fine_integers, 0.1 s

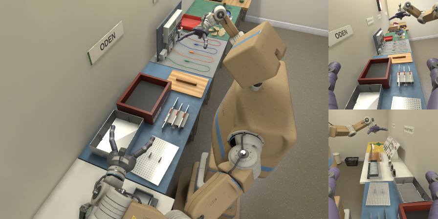R 305 -361 493, 25 97 -7, 97 -25 -1, 126, tips 0 -74 146, 0 74 147. L 416 263 488, 4 -100 -7, -99 -3 -16, 126, tips 0 75 146, 0 -74 147. Base. Camera 198 671 1150, 16 -63 -76, -97 -25 1
30497,-36089,49253,-14533,-11149,-13400,12610,0,-7438,14612,0,7362,14674,41562,26296,48775,12084,-13664,13171,12610,0,7458,14601,0,-7409,14653,0,0,0

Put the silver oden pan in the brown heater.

32160,-36092,48072,-14715,-11061,-13470,11258,0,-6338,14612,0,6262,14674,42551,25805,47225,12282,-13576,13226,11172,0,6308,14601,0,-6258,14653,-1,0,-2
